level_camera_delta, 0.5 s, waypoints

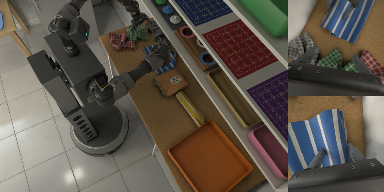R 189 1296 1027, 24 92 29, 83 -35 43, 76. L 34 1236 1149, 44 87 -24, -75 20 -63, 110. Base. Camera 2175, 2 90 44, 100 -2 0

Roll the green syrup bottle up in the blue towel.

R506508504498501501477 L500500500 B500500500
